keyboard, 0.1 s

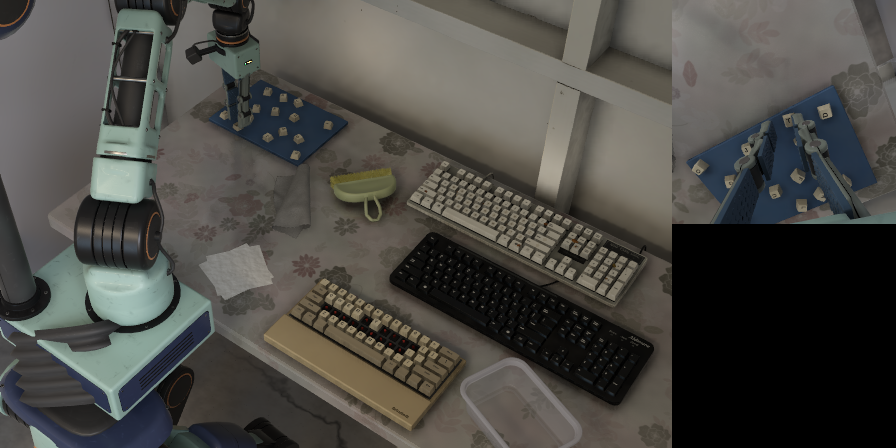R -194 1280 1585, 0 100 -1, -64 1 77, 23. Base. Camera 1332, 0 71 70, 100 0 0

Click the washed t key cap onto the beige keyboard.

> a1 w2
